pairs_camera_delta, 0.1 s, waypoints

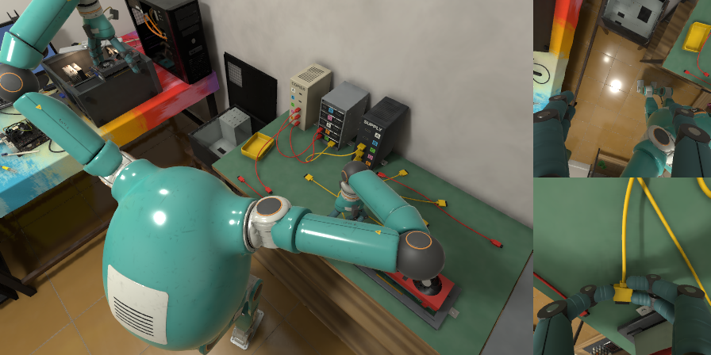R 259 153 1004, 7 70 71, 98 -18 8, 16, tips 0 -17 129, 12 13 129, -12 18 131. L -462 -350 936, 4 61 79, 91 30 -28, 126, tips 0 75 145, 12 -74 147, -12 -74 147. Base. Camera 1722, -4 -62 -79

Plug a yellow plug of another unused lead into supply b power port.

R: position x=+12 y=-62 z=-1 rotation rx=-0.9 ry=-12.7 rz=-16.3 grip=-14 thumb thumb_x=+0 thumb_y=+7 thumb_z=-4 index index_x=+0 index_y=-1 index_z=+0 middle middle_x=+0 middle_y=-12 middle_z=-5 | L: position x=+0 y=+0 z=+1 | base forward=+0 left=+0 turn_left=+0.0
